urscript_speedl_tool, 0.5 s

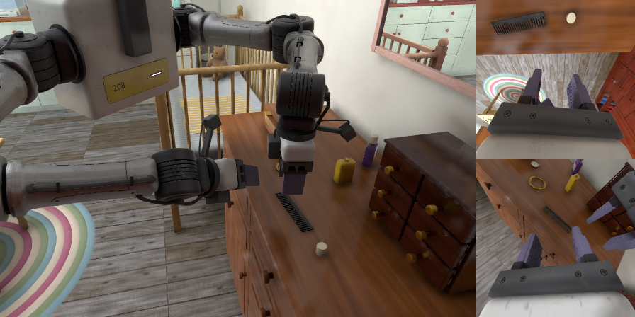R 5 391 536, 61 49 63, 79 -47 -39, 54. L 101 376 512, -1 100 1, 1 1 -100, 46. Base. Camera 557, 0 54 84, 100 0 0

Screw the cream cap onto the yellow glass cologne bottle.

speedl(in_tool([0.050, 0.034, 0.229, -0.63, 0.28, 0.63]), a=5) # right
rq_move(109) # right
speedl(in_tool([0.067, 0.023, 0.085, 0.00, 0.01, -0.38]), a=5) # left
rq_move(130) # left
set_base([0.000, 0.000, 0.000])
